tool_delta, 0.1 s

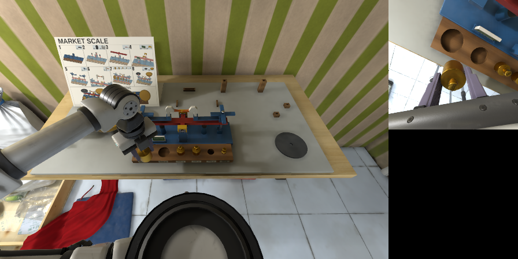R -166 477 277, 0 100 0, 75 0 66, 41. Base. Head 0 52. Camera 586, 0 79 61, 100 0 0

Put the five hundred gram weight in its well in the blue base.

R478541500500500495490 E500500
